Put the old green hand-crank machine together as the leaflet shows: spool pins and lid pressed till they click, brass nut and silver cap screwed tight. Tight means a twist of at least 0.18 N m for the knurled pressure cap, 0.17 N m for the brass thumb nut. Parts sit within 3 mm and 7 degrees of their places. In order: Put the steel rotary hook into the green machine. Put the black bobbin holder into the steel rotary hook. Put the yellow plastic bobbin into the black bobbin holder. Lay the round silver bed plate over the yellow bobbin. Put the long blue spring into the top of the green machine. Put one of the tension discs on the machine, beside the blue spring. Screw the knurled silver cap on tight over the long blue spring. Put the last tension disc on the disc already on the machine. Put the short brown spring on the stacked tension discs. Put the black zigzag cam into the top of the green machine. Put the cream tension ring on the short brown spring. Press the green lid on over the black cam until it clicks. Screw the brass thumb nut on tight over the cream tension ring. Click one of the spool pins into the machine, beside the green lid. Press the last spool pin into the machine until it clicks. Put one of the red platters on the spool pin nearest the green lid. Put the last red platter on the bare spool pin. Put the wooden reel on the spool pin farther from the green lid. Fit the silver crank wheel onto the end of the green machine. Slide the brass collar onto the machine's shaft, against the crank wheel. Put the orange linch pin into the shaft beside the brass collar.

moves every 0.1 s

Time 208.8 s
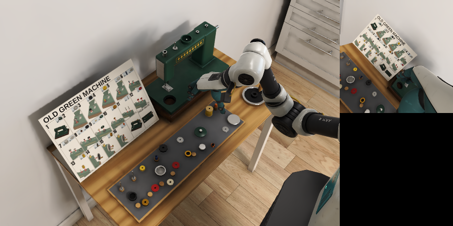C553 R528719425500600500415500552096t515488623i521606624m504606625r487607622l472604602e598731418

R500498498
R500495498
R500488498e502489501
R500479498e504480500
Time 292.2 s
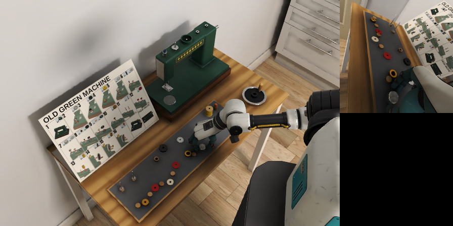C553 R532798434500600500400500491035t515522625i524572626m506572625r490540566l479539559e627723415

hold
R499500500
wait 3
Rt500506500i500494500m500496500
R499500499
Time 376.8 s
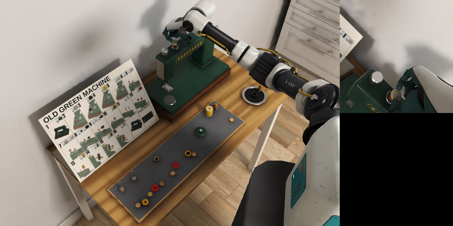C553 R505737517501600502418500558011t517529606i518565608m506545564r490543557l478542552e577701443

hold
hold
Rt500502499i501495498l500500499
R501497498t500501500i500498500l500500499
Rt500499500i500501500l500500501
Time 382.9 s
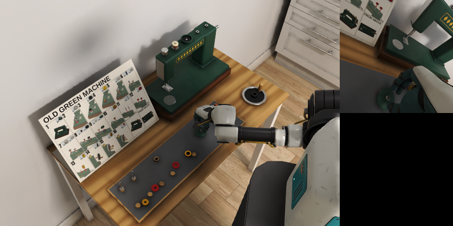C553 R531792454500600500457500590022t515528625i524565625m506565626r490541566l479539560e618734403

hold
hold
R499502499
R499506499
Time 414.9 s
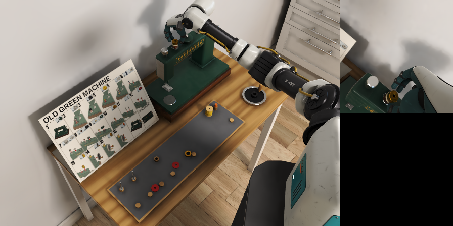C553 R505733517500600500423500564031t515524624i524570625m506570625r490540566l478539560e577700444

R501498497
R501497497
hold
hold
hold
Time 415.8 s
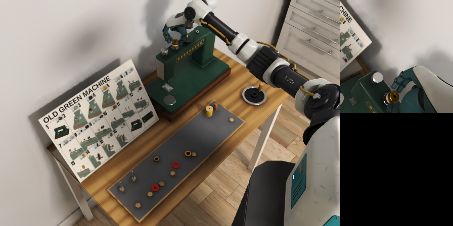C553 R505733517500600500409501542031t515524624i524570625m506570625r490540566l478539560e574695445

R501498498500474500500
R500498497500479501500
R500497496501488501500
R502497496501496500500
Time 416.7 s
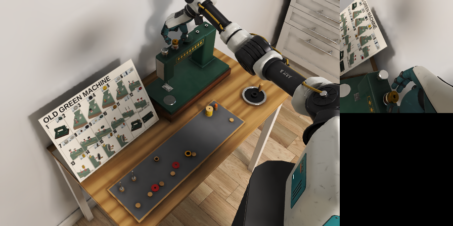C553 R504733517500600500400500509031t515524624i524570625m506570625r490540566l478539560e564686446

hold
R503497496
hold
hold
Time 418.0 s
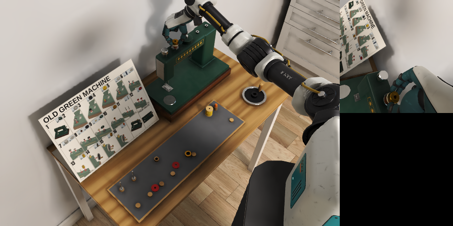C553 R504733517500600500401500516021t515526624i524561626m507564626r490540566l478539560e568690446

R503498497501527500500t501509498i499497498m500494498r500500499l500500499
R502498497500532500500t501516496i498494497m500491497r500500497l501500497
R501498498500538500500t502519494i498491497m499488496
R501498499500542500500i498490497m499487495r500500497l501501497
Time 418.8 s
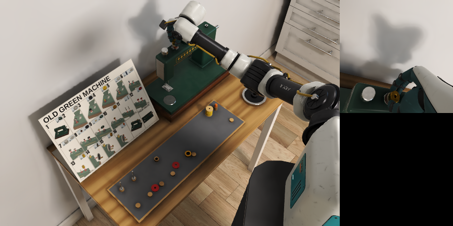C553 R504733517500600500467500594017t516530624i524561625m506563625r490540560l479540554e569705438

R502498498500549500500t500514496i498492497m499490496l500501498
R502498498500545499500t500516495i498492497m500490496r500501498l500501498
R503498498500538499500t500517495i498491497l500501498
R503497498500532499500
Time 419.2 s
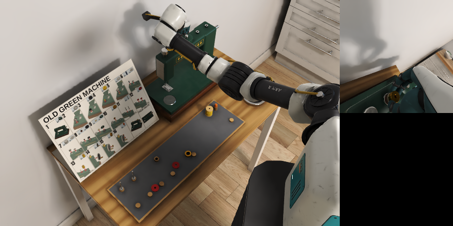C553 R504733517500600500528500596016t515530624i524561625m506563625r491541557l478541552e550700432

R503497498500527500500r499501499l500501499
R503497497500516499500
R503498497500506500500
R503498497500501500500t502517494m500489495r500502499
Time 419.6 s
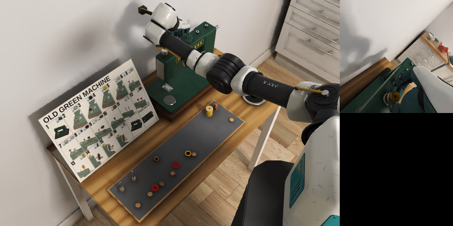C553 R504733517500600500551500586016t514530624i524560625m506563626r490542557l478542551e542691431

hold
Rt502517495m499490496
Rt501508498i499496499m499495498r500499500
R503497497500499500500t499500500i500501500m499500500
R503498498500491500500t500498500i500502500m500502500
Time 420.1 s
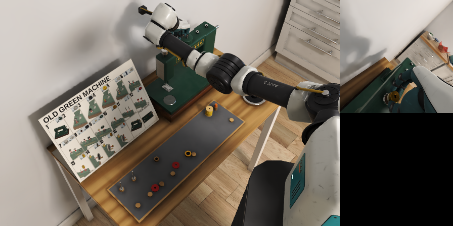C553 R504733517500600500551500586017t515530624i524561625m506563626r490543556l478542551e542691430

R503498498500481500500t500496500i500504500m500504500
R503498498499473500500t500494500i500507500m500506500r500499502l500499502
R502498498499466500500t500494500i499507500m500505500r500499503l500499503
R501498499500460501500t500498500i499504500r500499507l501498506
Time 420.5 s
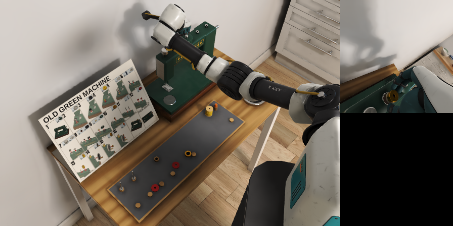C553 R505733517500600500526500596028t514525624i524567625m506569626r490541557l478541552e553701433

R500498498500456501500r500499506l500499504
R500498498500454500500l500500503
R500497498500454500500r500500502l500500502
R500497498500454501500r500500502
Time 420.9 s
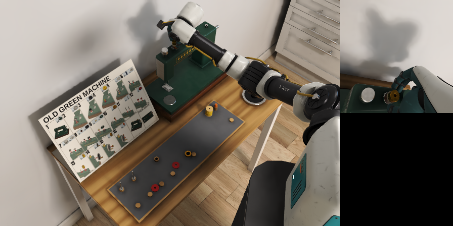C553 R505733517501600500459500591031t514524624i524570625m506570626r490540564l478540557e570705439

R500497498500455501500r500500502
R501497498500455501500l501500501
R501497498499456501500
R501497499499459501500l500499501
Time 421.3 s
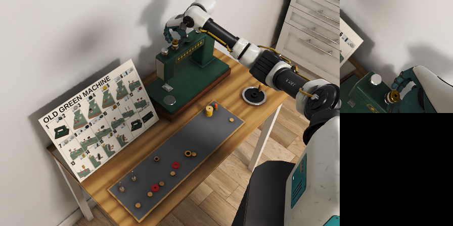C553 R505733516501600500414501550031t514524624i524570625m506570626r490540566l479540559e577698445

R501497499500463501500l500499501
R500497498500476501500
hold
hold
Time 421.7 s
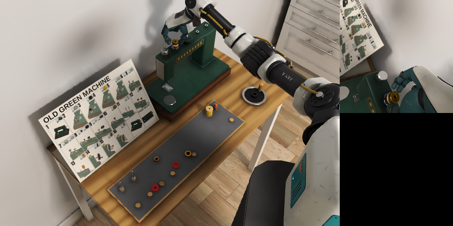C553 R504733517500600500401500517031t514524624i524570625m506570626r490540566l479539560e569691446

hold
hold
hold
R501498498
R501498498
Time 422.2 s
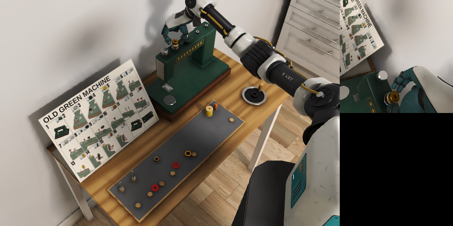C553 R505733517500600500402500517031t514524624i524570625m506570626r490540566l479539560e569691446

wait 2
R502498498t501504500i500495500m500494499
R502498498500501500500
Ri500495500m500495500
Rt500503500i500495500m500496500
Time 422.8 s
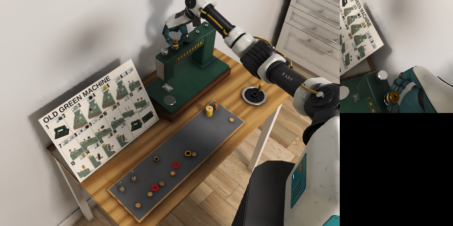C553 R505733517500600500402500518023t515527624i524565625m506565625r490540566l479539560e569691446

Ri500495500m500495500
R502497498501503500500t500503501i500497500m501500500
R502498499501514500500t500503499i500498499m500498499
R502498498500527500500t501511497i499495498m500494497r500500498l500501498
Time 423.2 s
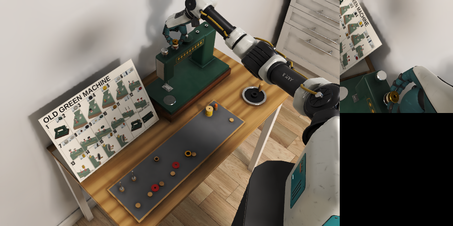C553 R505733517500600500403500525020t515528625i524563626m507564626r490540566l479539560e572693446

R502498498500535500500t502517494i498491497m499491496r500500497l501500497
R501498498500540500500t502517495m499490496r500500497l501501497
R501497498500543501500t503516495i498490497r500500497l501501497
R501497499500545501500t504516495r500500497
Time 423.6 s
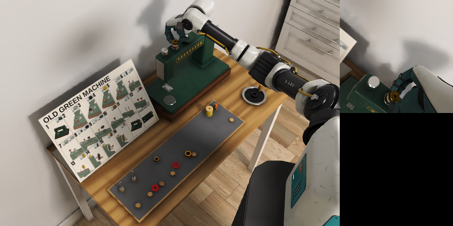C553 R505733517500600500429500570017t513531623i524562625m506563625r490540562l479540556e577701443

R501497500500547500500r500500497l500500498
R501497499500548499500t505516495i498491497r500500497l500500498
R502497499501542499500
R502497499501525499500t506516495r500501497l500501498
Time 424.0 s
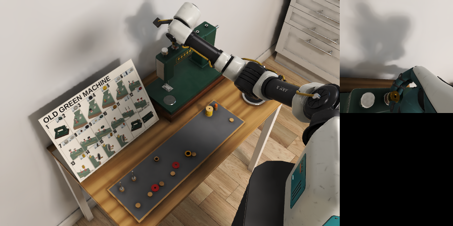C553 R504733517500600499484501599016t513531623i524561625m506563625r490540559l479540553e564705436

R502497499501510500500
hold
Rt507517494r499501499l500501499
Rt507515496i498493498m500492497
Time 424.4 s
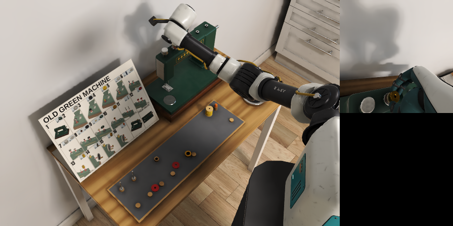C553 R504733517500600500492500600016t512530623i524561625m506563625r490542557l478542551e561705435

Rt503507499i499497499m500496499r500501500
R502497499500498499500t500499500i500501500m500501500r501499500l500499501
R502497499500485500500t500498500i500503500m500503500
R502498498500467500500t500496500i500504500m500505500
R502498498500454500500t501495500i500507500m500506500r500500503l501499502
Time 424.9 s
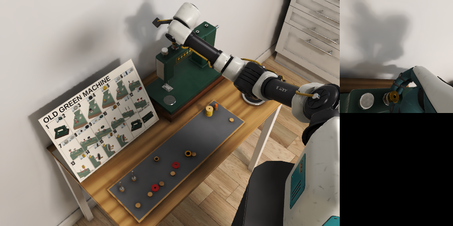C553 R505733517500600500472500596023t512527624i524564625m506566625r491541557l478541552e567705438

R501498498500450500500t502496500m500504500r500499504l501499504
R500497498500451501500t502498500r499501505
R500497497500454501500r499500505l500500503
R500497498500459501500r500500504l500500503
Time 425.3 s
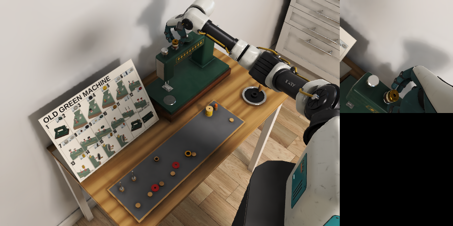C553 R505733517501600500419501559031t514524624i524570625m506570625r490541562l479540556e577699444

R500497498500465501500r500499503l500500502
R500497498500470501500r500500502
R500497498500473500500t501500500l500499501
R500498497500479500500
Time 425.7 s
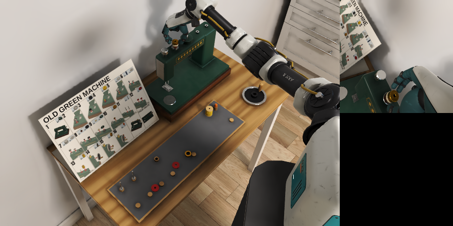C553 R505733517500600500402500519031t514523624i524570625m506570625r490540566l478540559e569691446

R500498496500489500500
hold
hold
hold
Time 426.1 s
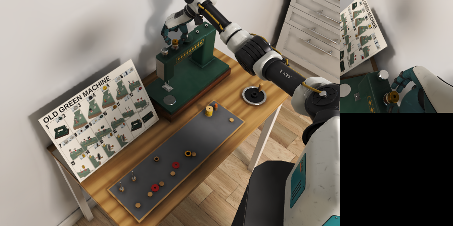C553 R504733517500600500400500509031t515523624i524570625m506570625r490540566l478539559e564687446

hold
R502497496t500504500i500495500m500495500
hold
R503498496500501500500i500495500m500495500
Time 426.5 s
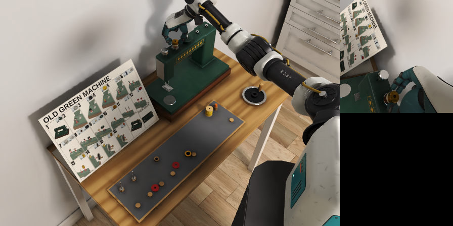C553 R505733517500600500400500509025t515526624i524566625m506566625r490540566l478539559e565687446

Rt500503500i500495500m500495500
Rt500503500i500495500m500498500
Ri500495500m500500499
R502498498500505500500t500499500i499498499m500498499
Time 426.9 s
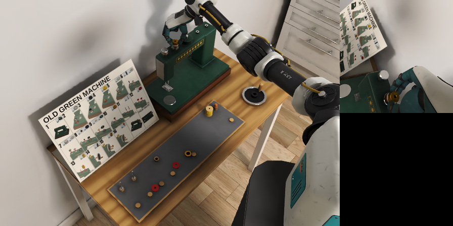C553 R505733517500600500400500510020t515528624i524562626m506565626r490540566l478539559e566688446

R502498498500510500500t501511497i498494497m500492497r500500499l501500499
R502498498501512500500t502520494i498490496m500488496r500500497l501500497
R502497498501512501500t502524492i498488496m499487495
R502497498500513501500t503525491i498487496m499486495r500500497l501500497
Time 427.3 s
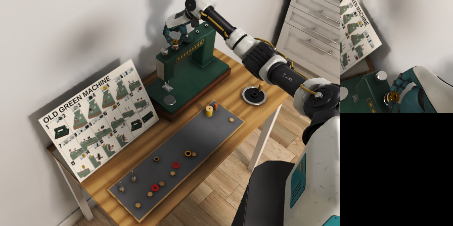C553 R505733517500600500403500524017t515530624i524561625m506563625r490540563l479539557e572693446

R502497498500513500500t504527489i497486495m499485493r500500497
R502497498500513500500l501501498
R502497499500513500500r500500497l500500498
R502497499500513500500i498486495m500484493l500500498
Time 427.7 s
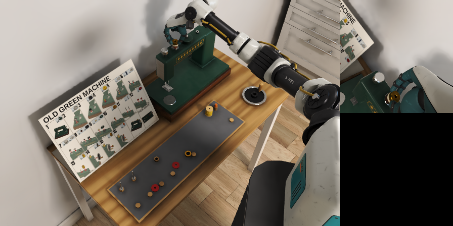C553 R505733516500600500409500541016t512532623i523561625m505563625r490540560l479540554e576697445

R502497499501513500500r500501497l500500498
R502497499501513500500
R502497499500513500500t509526489l500501499
R502497499500513500500m499483492r499501499l500501499
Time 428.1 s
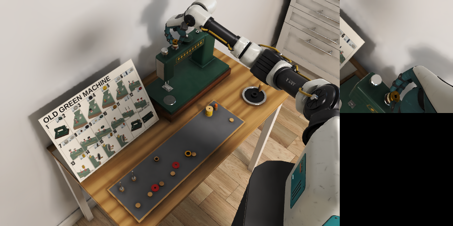C553 R505733516500600500417500556015t512532623i524560625m507564626r490541558l479540552e578699445

R502497499500513500500
R502497499500513500500
R502497499500513499500t509526489r500501499l500501499
R502497499500513499500
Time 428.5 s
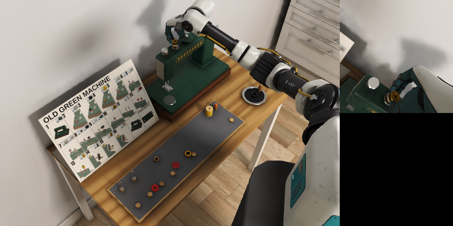C553 R504733517499600500428500569015t512532623i524560625m507564626r490542557l478541551e578701443

R502497499500512500500
R502497499500508500500
Rt510527489r500501499
hold
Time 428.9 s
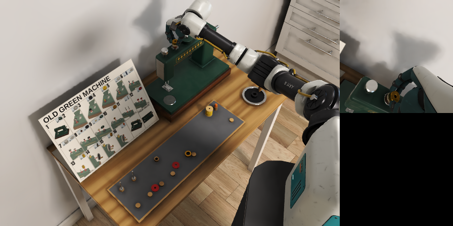C553 R504733517499600500436500577015t512531623i524560625m507563626r490542556l478542551e577703442

hold
R502497499500506499500
R502497499500510499500
R502497499501512500500
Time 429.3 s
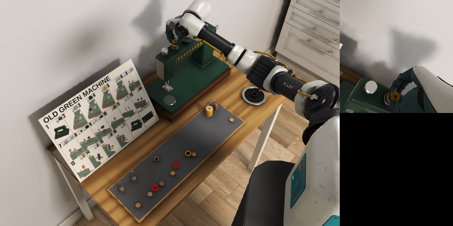C553 R504733517500600500441500581015t512531623i525560625m507564626r490543556l478542551e575703442

R502497499501512500500t512527489
R502497499500513500500
R502497499500512500500
R502497499500508500500
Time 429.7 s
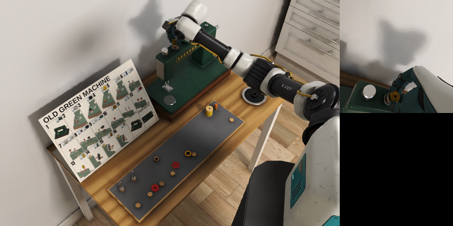C553 R504733517499600500454500589015t512531623i525560625m507563626r490543556l478542551e573705440

Rt514528489i496486495
hold
hold
Rt508515495i499493497m499491496
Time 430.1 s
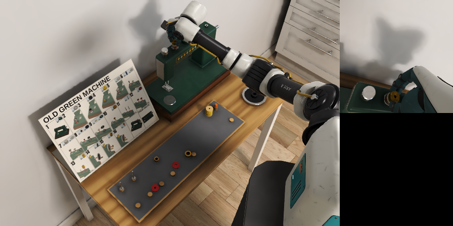C553 R504733517499600500456499590016t512531623i524560625m507563626r490543556l478542551e572705440

R503496499t500501500i501500500m500500501
Rt500498500i500502500m500502500
R502496498500501499500t500496500i500504500m500504500
R501492498t501493500i500508500m500507499r500499502l500499501
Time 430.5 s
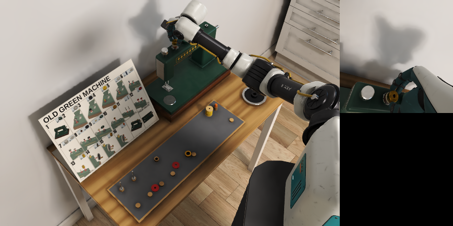C553 R505732517500600500457500590023t512528624i525565626m507567626r490543556l478542551e572705440

R501487498t502494500i499508499m500505499r500497503l501498505
R501483498t503497501r500498506l500499504
R501484498i499502500m499500500r500499504l501498504
R500488498i499499500l500499504
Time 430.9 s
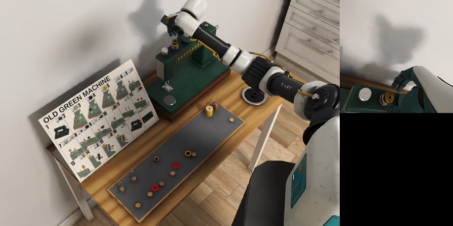C553 R505727517500600500457500590033t514523624i524571625m506571625r490540561l479539556e571703441

Rr500500502l501500504
Ri500499500r500500502
Rr500500502
Rr500500502l500500501
Rr500500502
Rr500500502
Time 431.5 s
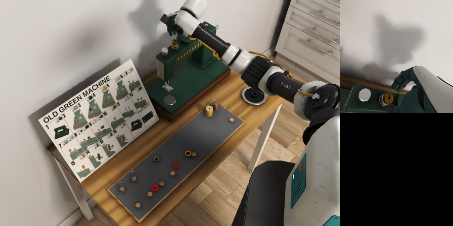C553 R505726517500600500457500590032t515523625i524570625m506571625r490540565l479539560e571703441

R500498499
hold
hold
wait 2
Rt500496501i499505502m500496498
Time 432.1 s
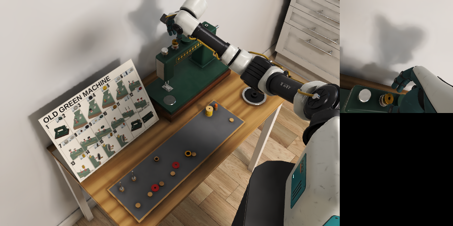C553 R505726517500600500457500590032t515523625i524570625m506571625r490540566l479539560e570703441

Rt500486502i497517503m499483486
Rt500474500i494527500m499474467
Rt500471498i493527497m500481462
Rt501479497i495518496m501492471
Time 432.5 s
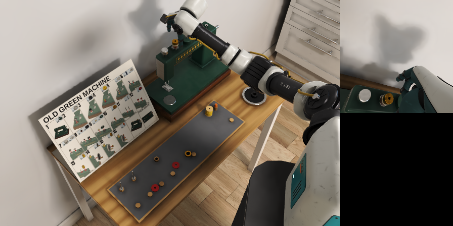C553 R505726517500600500457500590063t515495625i517601625m505544588r490540566l479539560e570703441

Rm501499482
Rm501499491
Ri499500500m500500495
Rt500504501i499495502m500500498
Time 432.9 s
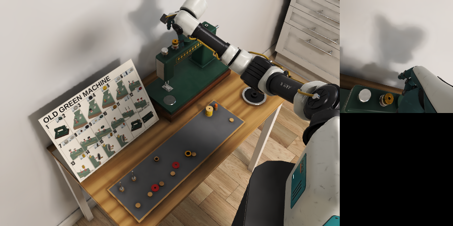C553 R505726517500600500457500590071t515489623i516606624m506544575r490540566l479539560e570703441

R501495498t500511501i500489502
R502491495500499500500t500514501i500489501
R504488486500497501500t500512500i500488500
R507489475500494501500t500511500i500489500
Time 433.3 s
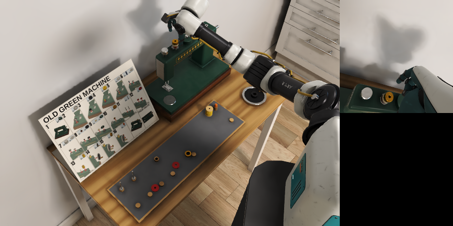C553 R505724515500600500456500590050t516503625i515592625m506544574r490540566l479539560e573703441

R508493462501490501500t500512500i500488500
R506499452501487501500t500512500i500489500
R499508446500485500500t500510500i500489500
R491515446499485500500t500509500i500488500
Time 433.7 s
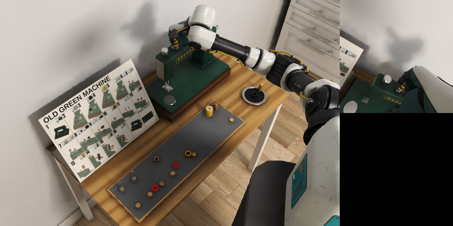C553 R506725495499600502440498580027t515518625i515575626m506544574r490540566l479539560e591703444

R484521449499485501500t500508500i500488500
R480524450499485501500t500509500i500489500
R479524451500485501500t500510500i500494500
R478524450500485501500t500505498i500493498
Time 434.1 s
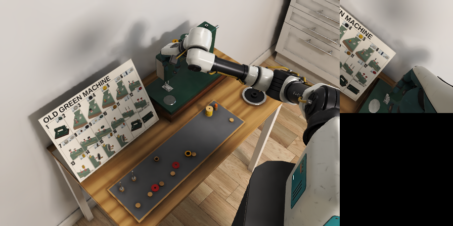C553 R498735475497600501424497566010t515529625i515563626m506544574r490540566l479539560e591713437

R479524451500486501500t501519494i503479493m500500498r500500498l500500498
R479523452500486501500t500506498i501493498m500500499r499500500l501500500
R479523451501485501500t501515495i502487495m500500498r500500498l500500498
R479523451501485501500t499493503i498512504m500500501r500500501l500500501
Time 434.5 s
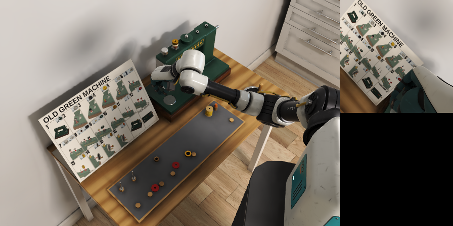C553 R490744459496600501414496551000t516539621i517551622m506544573r490540565l479539559e584727423

R480524451500485501500
R480524452500485501500i498510503
R479524451500485501500m500500501r500500501
R479523451501486501500i500501500
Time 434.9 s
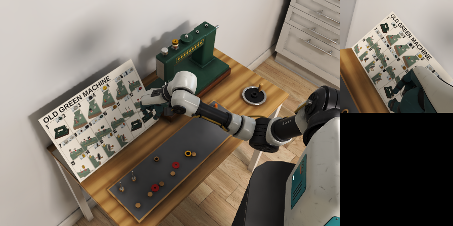C553 R482754440495600501405495532006t515532624i515562626m506544574r490540566l478539560e576736405

R480524451501486501500
R480524452500486501500
R480524452500485501500
R480524452500485501500
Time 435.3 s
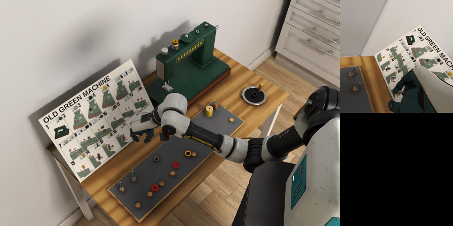C553 R473764420494600500401494513007t515531624i515562626m506544575r490540566l478539560e570739387

R481524453500486501500
R482524456501487501500
R486523466501490500500
R491522477500493500500
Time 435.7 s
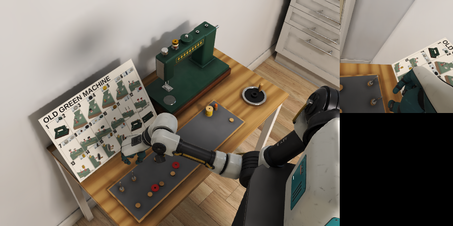C553 R465776402494600500400494494007t515531624i515562626m506544575r490540566l478539560e564739375

R496517488
R499511495
hold
hold
